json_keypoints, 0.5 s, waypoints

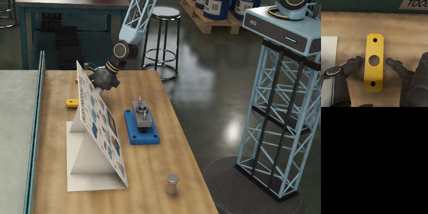R 817 -297 26, 47 -25 -85, -44 -90 2, 66, tips 0 -46 176, 30 125 157, 0 43 178, -30 123 158. Camera 1528 1166 928, -52 -70 -49, -83 56 9
{"arm": {"points": [760.8, -267.1, 127.6, 836.0, -258.1, 25.1, 798.3, -335.2, 26.5], "thumb": [0.0, -46.0, 175.8], "index": [30.3, 124.7, 157.1], "middle": [0.0, 43.2, 177.9], "ring": [-30.3, 123.1, 158.5]}}

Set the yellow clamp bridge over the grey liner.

{"arm": {"points": [760.8, -267.1, 127.5, 832.4, -265.7, 25.2, 802.0, -327.7, 26.3], "thumb": [0.0, -37.3, 175.8], "index": [30.3, 124.7, 157.2], "middle": [0.0, 34.2, 178.0], "ring": [-30.3, 125.0, 156.7]}}
